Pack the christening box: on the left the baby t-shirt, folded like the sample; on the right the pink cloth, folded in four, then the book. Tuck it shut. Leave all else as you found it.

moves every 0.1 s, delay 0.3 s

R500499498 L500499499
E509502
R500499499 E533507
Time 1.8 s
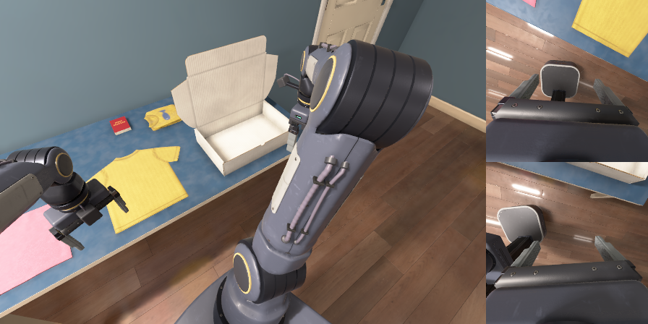C549 R542620376500600500560500580110e531535303 L412635313500600500560500580110e425544242 E447549

E565513
E598520
E622525
E632527
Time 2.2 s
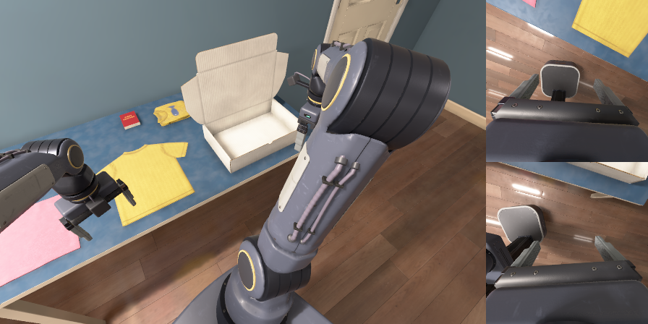C550 R552619373500600500566500575110e536534301 L419634319500600500566500575110e426544248 E451550

E628526
E607522
E576516
hold
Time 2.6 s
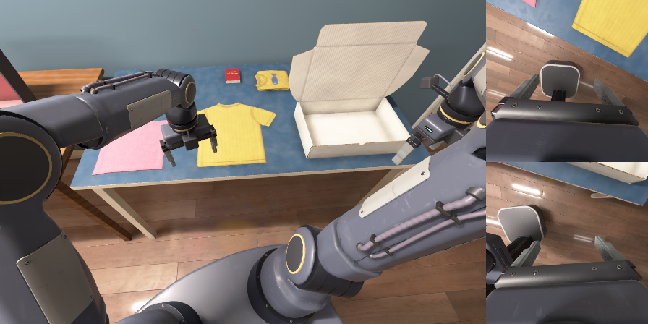C556 R615617329500600500594500533110e565533275 L472633349500600500594500533110e444542283 E481556

hold
hold
hold
hold
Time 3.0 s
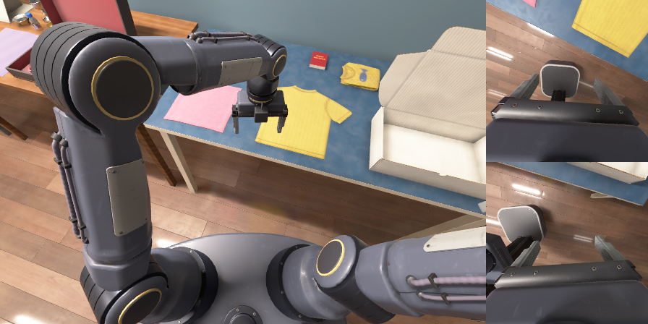C560 R640616289500600500600500501110e575531253 L510631352500600500600500501110e462541299 E499560

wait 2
B502499498
B511498492
B524495483
B536492473
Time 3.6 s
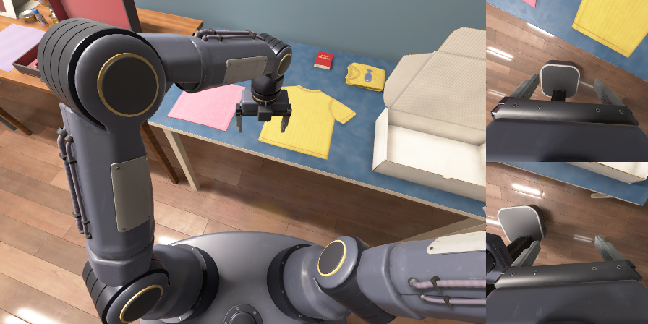C560 R640616287500600500600500500110e575531252 L512631352500600500600500500110e463541300 E500560

B546489465
B553486459
B557485456
B560485454
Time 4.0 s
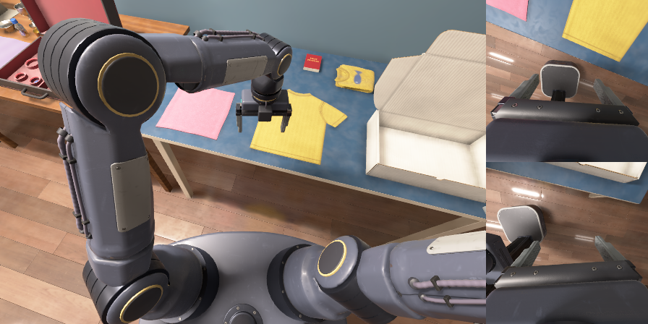C560 R640616287500600500600500500110e575531251 L512631352500600500600500500110e462541297 E500560

B558486456
B556486458
L499499498 B550488463
B538491471
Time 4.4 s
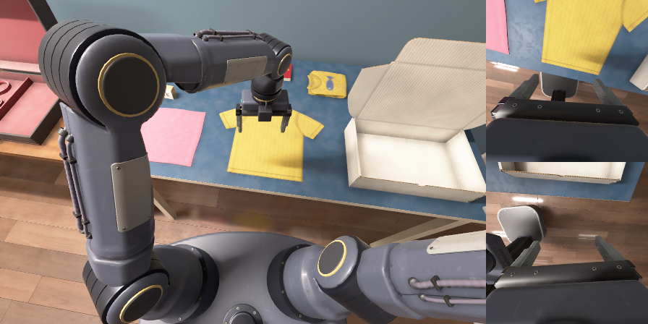C560 R640616287500600500600500500110e574531250 L512631352500600500600500500110e462541296 E500560

B528493478
B515496489
hold
hold
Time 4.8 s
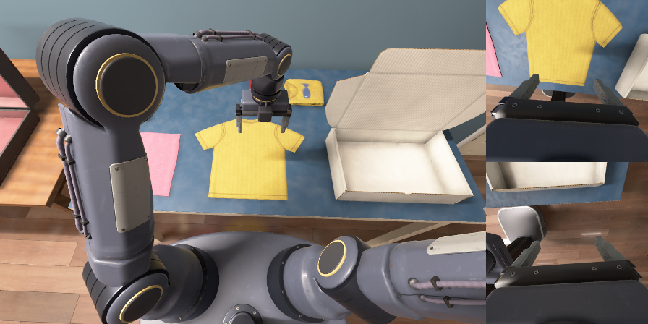C561 R640616286500600500600500500110e574531250 L512632351500600500600500500110e462540297 E500560

hold
hold
hold
hold
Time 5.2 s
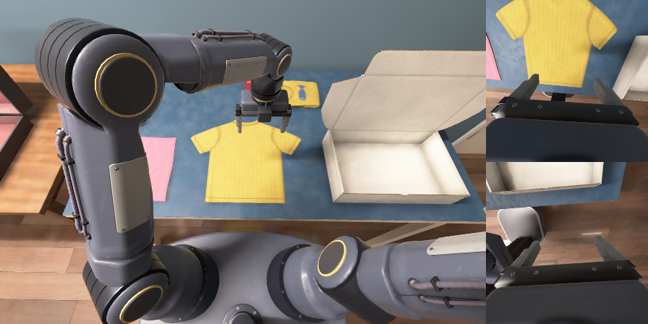C560 R640616287500600500600500500110e575531252 L512631352500600500600500500110e463540299 E500560

hold
R490502500500500500460 L502503501501501500460
R481505501500500500460 L505507503502503500460
R476506502500500500460 L507509504502504500460
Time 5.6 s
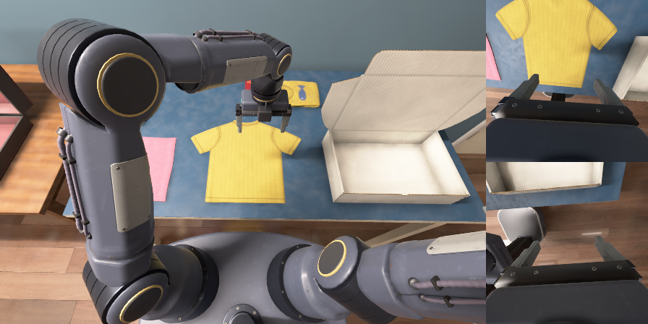C560 R640616287500600500600500500110e575531252 L512631352500600500600500500110e463541300 E500560

R473507503 L507509504502504500500
R470509504 L508510505502504499460
R469510504500500500460 L509511506503505499464
R467510505500500500460 L509512506503505500500
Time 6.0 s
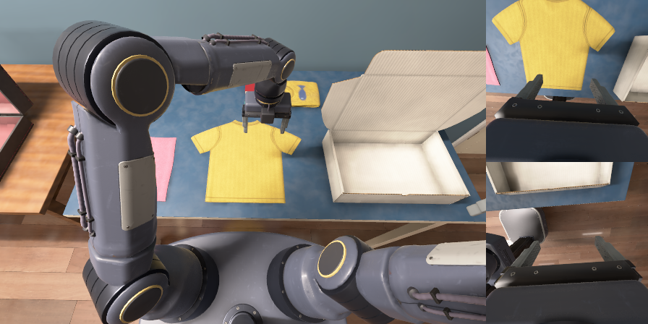C560 R632619288500600500600500500103e573531248 L514635354500600502600500496087e465542301 E500560

R465511505500500500473 L510513506503506500500
R465512506 L510514507503506499500
R462513507 L511514507504506499500
R462514507501501501500 L511514507504506500500
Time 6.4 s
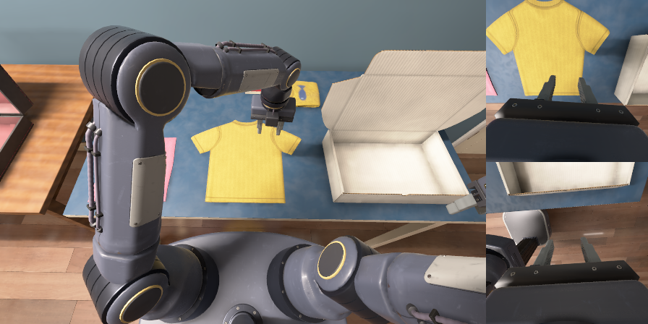C560 R619624291500600499600500500046e570531241 L519640357500600506599500489044e469545304 E500560

R461515508 L511515507504506500500
R461515509 L511515508503506499500
R459516509500500500500 L511515508503507499500
R460517509 L511515508504507499500
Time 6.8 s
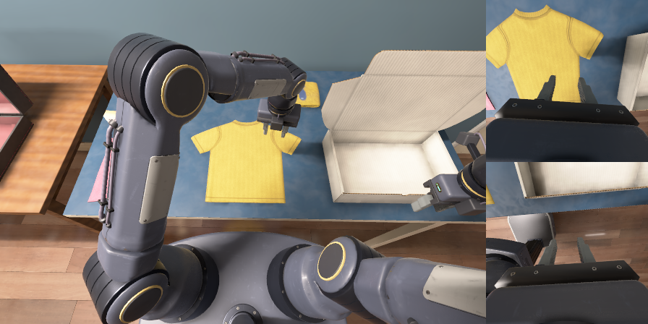C560 R603630294500600500600500499040e568532236 L524647360501599511598501479044e473549307 E500560

R459517510 L512515508504507499500
R460517510 L512515508504506500500
R459518511 L511515508504507500500
R459518512 L511515508504507499500
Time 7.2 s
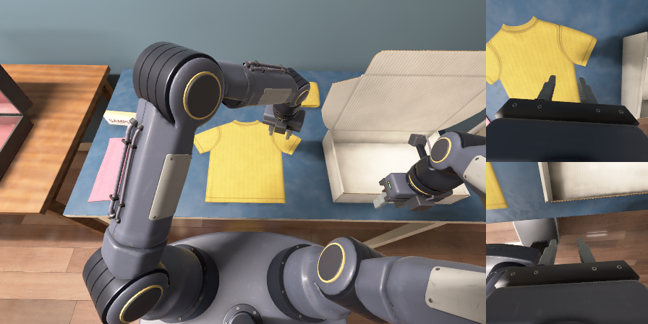C560 R586638299500600500600500499040e570532237 L529654364504599515595501469044e478553310 E500560

R457518514501500501500 L511515508504507499500
R456518517501500502500 L510516508504507500500
R456517519500500502500 L510515508504506499500
R457517519500500502500 L510514508503505499500
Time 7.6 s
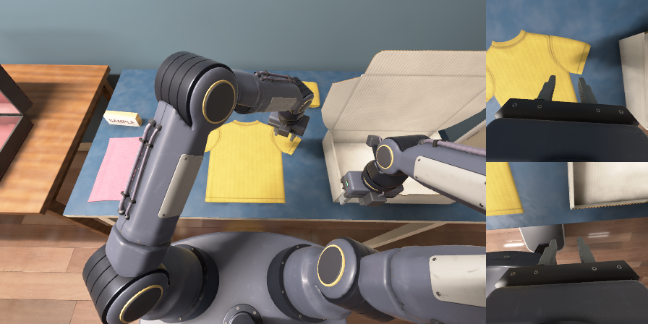C560 R568646304500600500600500499040e575532247 L535661368506598520591503460044e482559313 E500560

R458518519 L510514507502504500500
R463518517501501502500 L510513507
R466519516 L509512507
R471519512500500502500 L508512506
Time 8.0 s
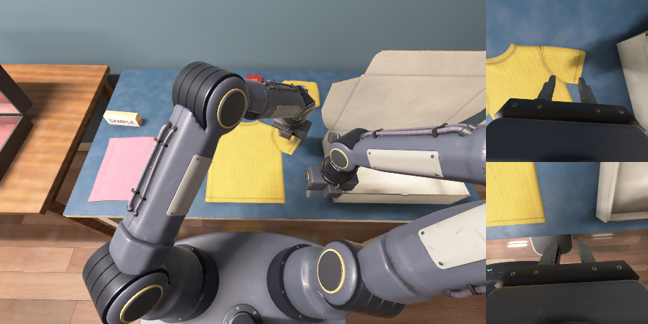C560 R549654312498600500600502499040e579534269 L539668372508597524588505452044e486565315 E500560

R477520508 L508511505
R483521505 L508511505
R487521502501500501500 L506510505
R490523500 L505509505
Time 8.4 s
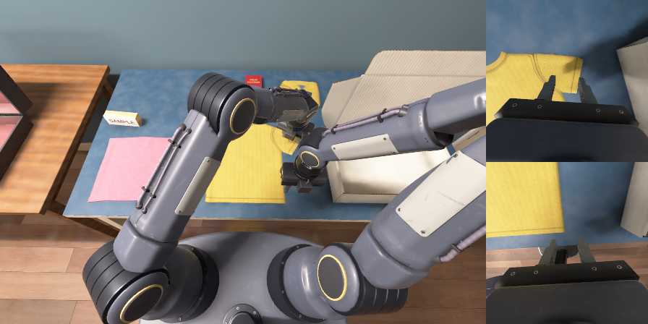C560 R536663318496600500600504498040e575539290 L544674375508597524587505451044e490571317 E500560

R493525499 L505508505
R495525500 L505507504
R496522499 L504506503
R498513499 L502504501
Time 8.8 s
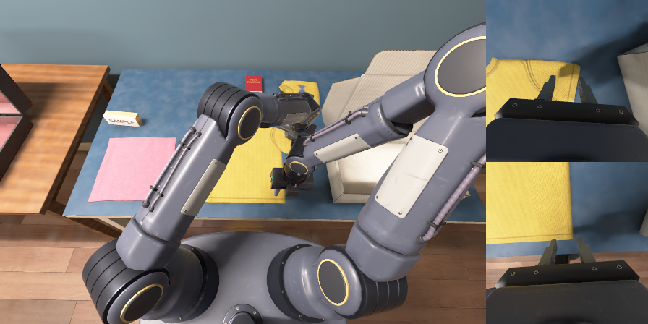C560 R531673319495600500600505499040e567544303 L547678378508597524587505451044e493578319 E500560

hold
L499499499
hold
hold
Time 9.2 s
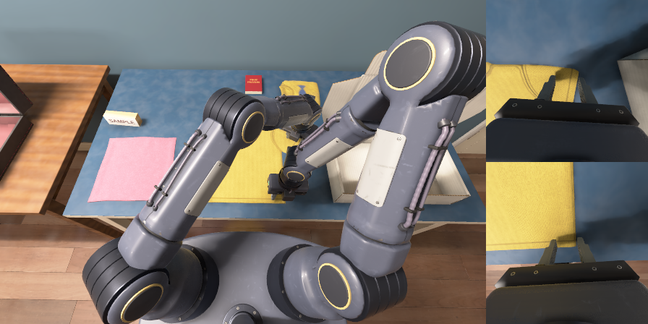C560 R530681319495600500600505499040e558548311 L549681379508597525587505451044e495582320 E500560

hold
R498499499 L499498499
L498498499
hold
L499499499
hold
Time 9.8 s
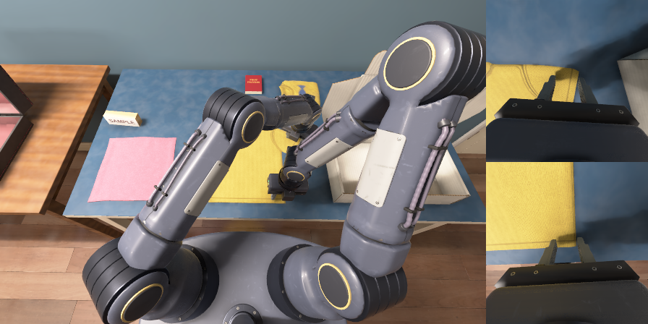C560 R530680319495600500600505499040e558548311 L548681379508597525587505451044e494582320 E500560

hold
R499501499 L499500499
R499503499 L500503500
R500505499 L500506501
R500507499 L500507501501500499500
R500507499 L500506501
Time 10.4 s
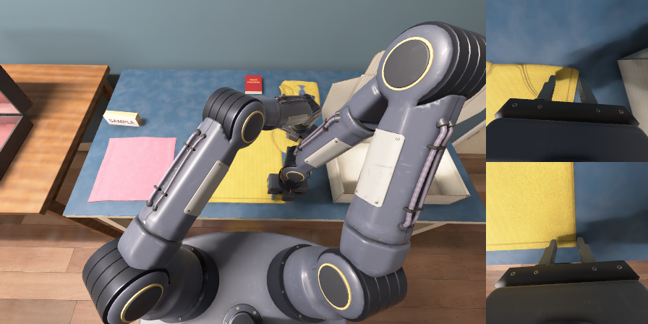C560 R530681319495600500600505499040e557548311 L548681379508597525587505451044e494581320 E500560

R499507499 L499506500
R499505499 L499506499
R499504499500500501497 L499505499
R499503499499500501509 L499504499
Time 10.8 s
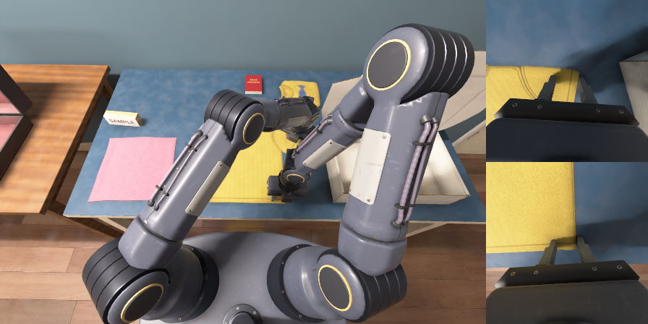C560 R530684319495600500600505499040e554550314 L549683380509596526587504451044e495583321 E500560

R500502499 L499502499
R499501499 L499501499
hold
hold
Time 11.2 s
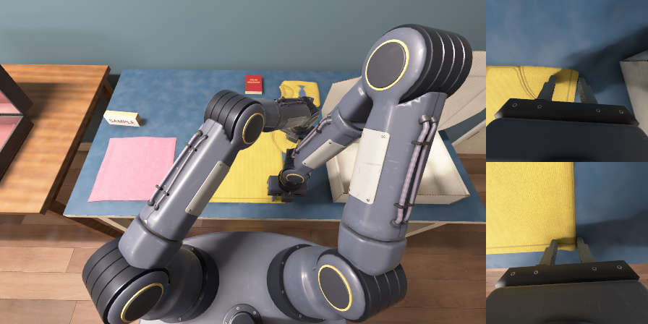C560 R530684320496600500600504498038e554550314 L549683380509596525587504451044e495584321 E500560

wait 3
R499501499500500500496 L499502499500500501496
hold
L499502499500500500496
hold
L498502500501500501497
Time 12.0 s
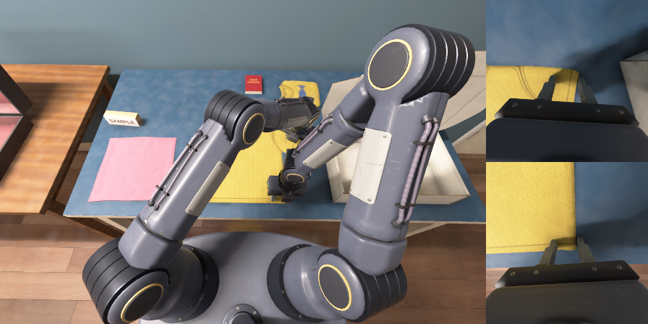C560 R530684319495600500600505499040e554550314 L549683380509596525587505451044e495584321 E500560

hold
R499501499500500500496 L498503500500500500497
R498502499 L497503501
R497501499500500500496 L496502501500500500495
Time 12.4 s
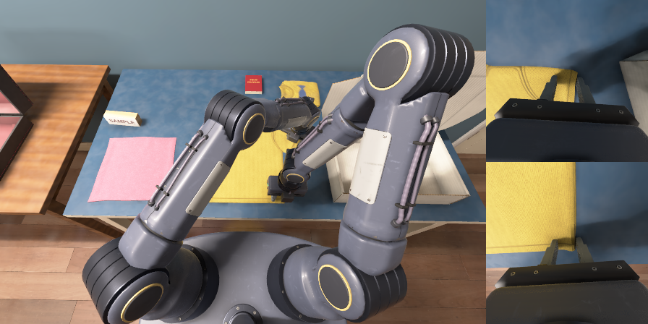C560 R530684319495600500600505499035e554550314 L549683380509596525587505451038e495584321 E500560

L495502501
R497501499500500500497 L496502501500500501495
R497501499 L496502501
R497501499500500500496 L497502500500500500496
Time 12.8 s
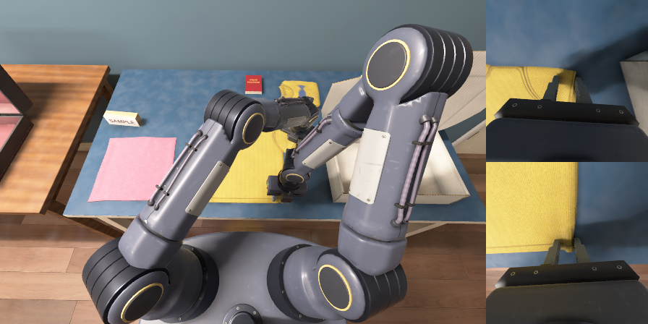C560 R529684320495600500600505499027e554550314 L548683380509596525587505451031e495584321 E500560

R497501499 L496502500
R497501499500500500496 L496502500500500500495
R497502499 L496503500
R497501499500500499496 L497503500500500500496
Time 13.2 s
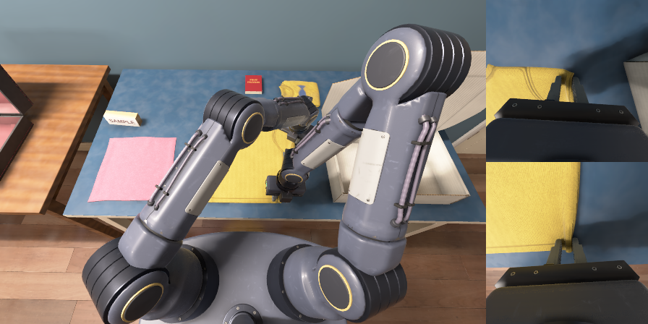C560 R528684320494600500600506498020e554550314 L547683381509596526587505451021e494584321 E500560

R497501499 L496503500
R497502499500500500495 L496503500499500500495
R497502499 L496503500
R497501499 L497503500
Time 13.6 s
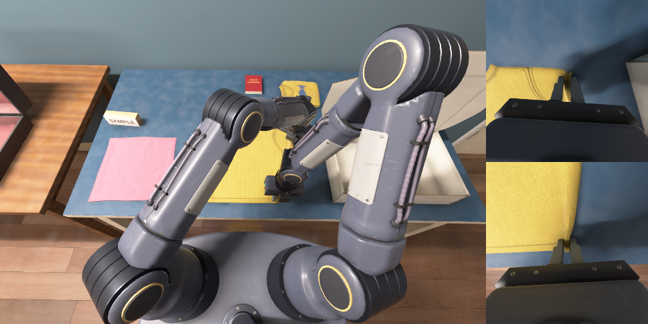C560 R527684320494600500600506498012e553550314 L546683381509596526587506451012e494583321 E500560

R496501499 L495503500500500500500
L495503500
hold
R499502499
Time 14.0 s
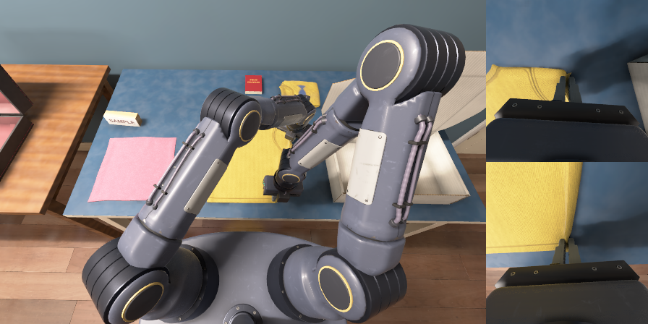C560 R526684320494600500600506498006e552550314 L546683382509596525587505451005e493583322 E500560

hold
R499501499
hold
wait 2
R499500499500500498500 L497500499499499499500
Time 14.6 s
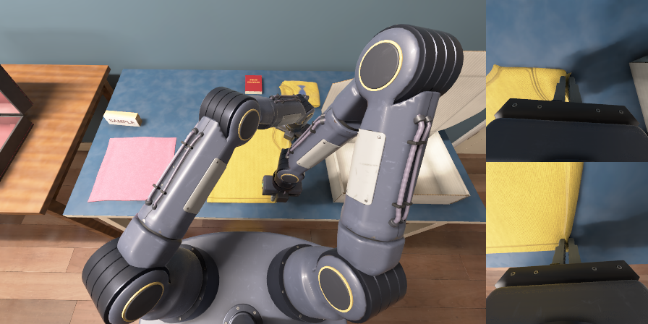C560 R526684320494600500600506498006e551550314 L545683382509596526587505451005e493583322 E500560

R498499499500500497500 L496496499498497498500
R497499499500500496500 L494493499497495496500
R498498499500500496495 L494490499496495496500
R498497499500500495500 L493489499496495496500
R497496499500500495500 L492489499496494496500
R496496499500500495500 L489488500496493495500
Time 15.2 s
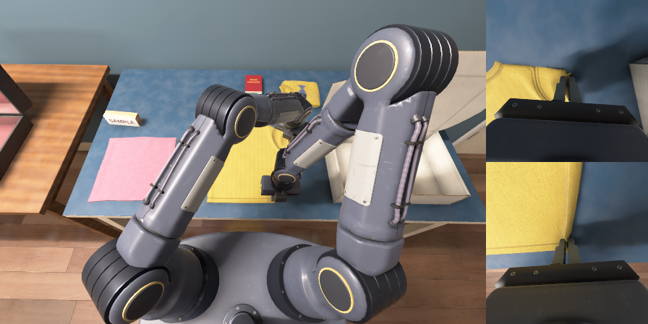C560 R525683319498600500600502498006e549550314 L543682382511597523589501455005e490581323 E500560

R496497499500500495500 L488488499495493495500
R496497499500500494500 L486488499495493495500
R496496499500500494500 L484489499495493495500
R495496499500500494500 L481490499495493494500
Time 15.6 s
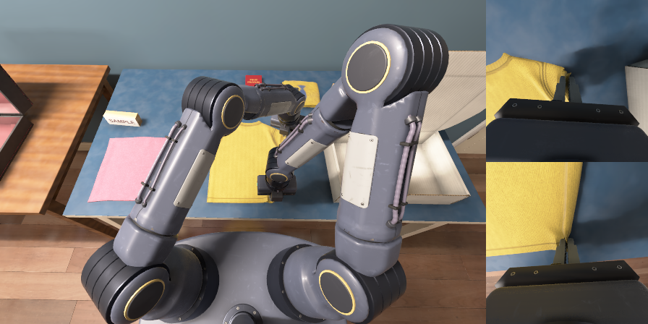C560 R524682319505600500600495498003e546549313 L540677382515597518593492463005e484578324 E500560

R495497499500500493500 L481490499495493494500
R494497500500500493500 L479490500494492494500
R494497499500500493500 L478492499494492494500
R494497499500500493500 L476494499494492494500
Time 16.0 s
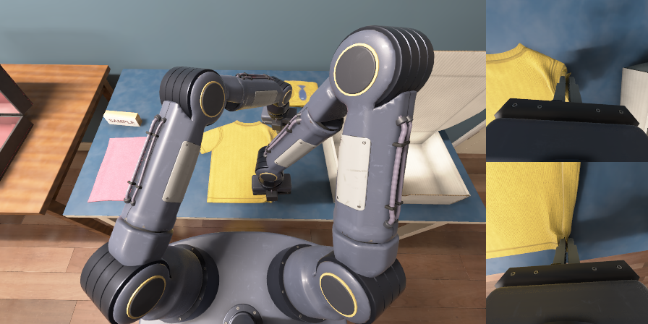C560 R523681319514599500599486498003e541549312 L533673382521597513595482474005e475573326 E500560

R494497499500499493500 L476495499494492494500
R493498500500500493500 L476497499494491494500
R493498499500500493500 L476499499494491494500
R494499499500500493500 L476501500494492494500
